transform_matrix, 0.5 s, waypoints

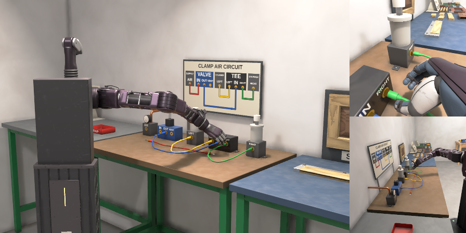R 199 -737 76, 50 -40 -77, -67 -75 -4, 30, tips 12 18 104, 17 60 105, 3 60 105, -11 60 102, -23 61 92. Base. Camera -1925 -456 549, 99 -2 -16, -2 -100 0
matrix: 0.553 -0.666 0.501 0.199 -0.531 -0.745 -0.404 -0.737 0.642 -0.042 -0.765 0.076; gripper: 0.030; thumb: 0.012 0.018 0.104; index: 0.017 0.060 0.105; middle: 0.003 0.060 0.105; ring: -0.011 0.060 0.102; little: -0.023 0.061 0.092
base: 0.000 0.000 0.000

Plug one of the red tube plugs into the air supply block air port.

matrix: 0.552 -0.665 0.503 0.165 -0.531 -0.746 -0.403 -0.711 0.643 -0.044 -0.764 0.126; gripper: 0.027; thumb: 0.012 0.020 0.104; index: 0.017 0.059 0.105; ring: -0.010 0.060 0.102; little: -0.023 0.062 0.091
